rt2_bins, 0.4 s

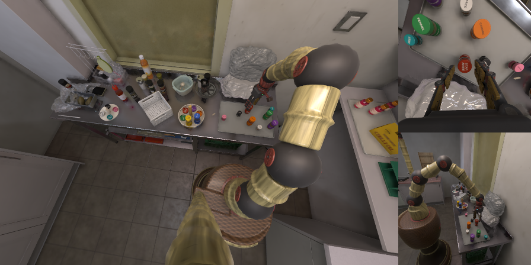R 638 -7 115, 0 0 -100, -69 73 0, 54. Base. Camera 32 207 924, 34 10 -93, 27 -96 0

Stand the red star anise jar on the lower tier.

0 128 128 111 128 128 128 150 128 128 128
